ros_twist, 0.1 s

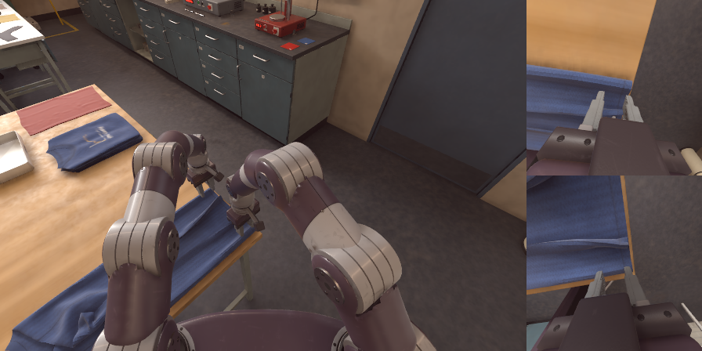R 436 61 850, 0 0 -100, 71 -71 0, 36. L 593 214 853, 1 0 -100, 70 -71 1, 36. Base. Head 0 48. Camera 23 1 1571, 67 0 -75, 0 -100 0

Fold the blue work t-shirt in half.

right_twist: {linear: {x: 0.004, y: -0.002, z: -0.019}, angular: {x: 0.00, y: 0.00, z: 0.00}}
right_gripper: {position: 0.036}
left_twist: {linear: {x: 0.000, y: 0.003, z: -0.021}, angular: {x: 0.00, y: 0.00, z: 0.00}}
left_gripper: {position: 0.036}
cmd_vel: {linear: {x: 0.000, y: 0.000}, angular: {z: 0.00}}
head: {pan: 0.00, tilt: 0.00}
